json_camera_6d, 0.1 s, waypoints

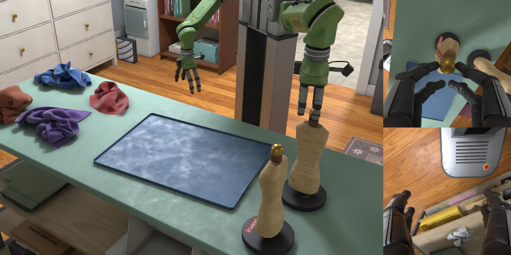R -19 -204 2061, 1 85 52, 50 45 -74, 126, tips 18 -74 147, 18 74 147, -18 74 147, -18 -74 147. L 302 -43 1139, 1 85 53, -23 51 -83, 28, tips 19 22 146, 18 -22 146, -18 -10 142, -18 10 142. Base. Camera 1627, -1 -85 -52
{"right": {"position": [-0.019, -0.204, 2.061], "rotation": [0.864, -0.272, 0.424, 0.503, 0.448, -0.739], "gripper": 0.126, "thumb": [0.018, -0.074, 0.147], "index": [0.018, 0.074, 0.147], "middle": [-0.018, 0.074, 0.147], "ring": [-0.018, -0.074, 0.147]}, "left": {"position": [0.302, -0.043, 1.139], "rotation": [0.973, 0.115, -0.201, -0.231, 0.514, -0.826], "gripper": 0.028, "thumb": [0.019, 0.022, 0.146], "index": [0.018, -0.022, 0.146], "middle": [-0.018, -0.010, 0.142], "ring": [-0.018, 0.010, 0.142]}, "base": [0.000, 0.000, 0.000]}

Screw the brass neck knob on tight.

{"right": {"position": [-0.019, -0.204, 2.060], "rotation": [0.864, -0.271, 0.424, 0.503, 0.447, -0.739], "gripper": 0.126, "thumb": [0.018, -0.074, 0.147], "index": [0.018, 0.074, 0.147], "middle": [-0.018, 0.074, 0.147], "ring": [-0.018, -0.074, 0.147]}, "left": {"position": [0.303, -0.036, 1.129], "rotation": [0.910, -0.224, 0.349, 0.415, 0.475, -0.776], "gripper": 0.035, "thumb": [0.019, 0.026, 0.146], "index": [0.018, -0.026, 0.146], "middle": [-0.018, -0.023, 0.146], "ring": [-0.018, 0.024, 0.146]}, "base": [0.000, 0.000, 0.000]}
